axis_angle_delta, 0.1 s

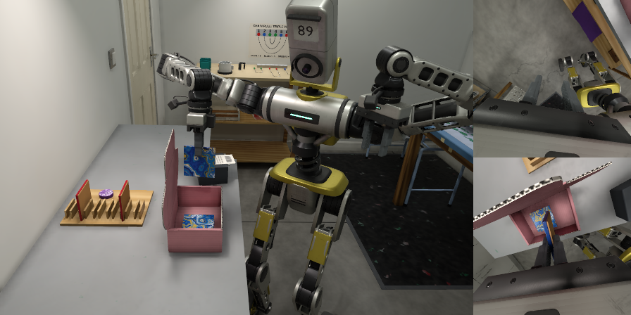R 386 -204 238, 12 7 -99, -90 -41 -14, 7. L 290 260 341, 0 0 -100, -42 -91 0, 40. Base. Camera 1156 372 698, -77 -45 -45, -52 86 4

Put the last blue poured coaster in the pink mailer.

right position: 3.2 2.3 -4.2; rotation: 0.35 -0.71 0.62 10.6; gripper: 0.0
left position: 0.0 0.0 0.0; rotation: 0.11 0.93 0.34 0.1
base: 0.0 0.0 0.0
